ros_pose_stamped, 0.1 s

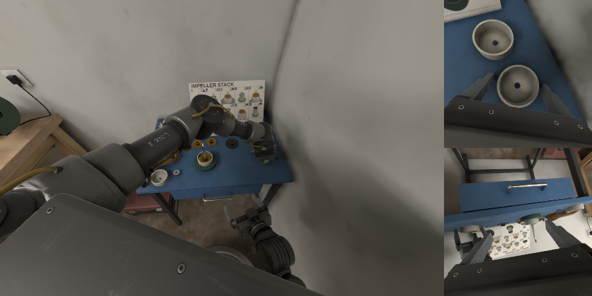R 346 19 870, 67 57 -47, -65 76 0, 110. L 653 -44 819, 53 -12 -84, -22 -98 1, 98. Base. Head 18 50. Camera 123 24 1458, 61 20 -77, 31 -95 0
right_pose: {position: {x: 0.3458, y: 0.0191, z: 0.8697}, orientation: {x: -0.294, y: 0.805, z: 0.179, w: 0.483}}
right_gripper: {position: 0.1100}
left_pose: {position: {x: 0.6532, y: -0.0438, z: 0.8186}, orientation: {x: 0.953, y: -0.103, z: 0.282, w: 0.035}}
left_gripper: {position: 0.0979}
base: {forward: 0.0000, left: 0.0000, turn_left: 0.000}
head: {pan: 0.313, tilt: 0.874}

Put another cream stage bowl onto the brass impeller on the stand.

right_pose: {position: {x: 0.3457, y: 0.0191, z: 0.8697}, orientation: {x: -0.295, y: 0.805, z: 0.179, w: 0.483}}
left_pose: {position: {x: 0.6533, y: -0.0436, z: 0.8187}, orientation: {x: 0.953, y: -0.102, z: 0.282, w: 0.035}}
left_gripper: {position: 0.0919}
base: {forward: 0.0001, left: 0.0000, turn_left: 0.000}
